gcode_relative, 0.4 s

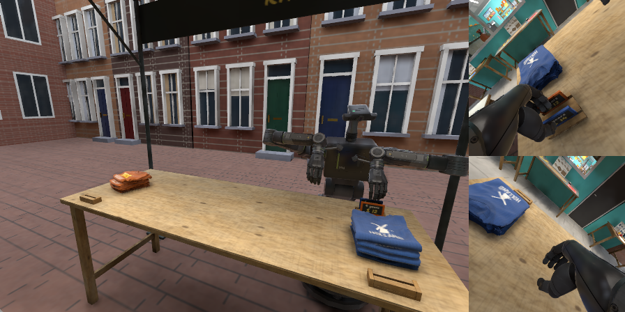R 448 -191 173, 0 -1 -100, 100 -9 0, 30, tips 15 25 124, 21 70 125, 4 69 125, -12 70 122, -28 72 109. L 383 71 103, 0 0 -100, -100 9 0, 30, tips 15 -24 124, 21 -69 125, 4 -70 125, -13 -70 122, -28 -72 109. Base. Camera 1583 -240 545, -92 -33 -22, -34 94 0

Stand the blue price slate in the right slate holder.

T1 G91 G1 X0.0 Y0.0 Z0.0 A0.0 B0.0 C0.0 S29.4
T2 G91 G1 X0.5 Y1.2 Z-29.2 A-0.2 B0.5 C0.0 S30.4
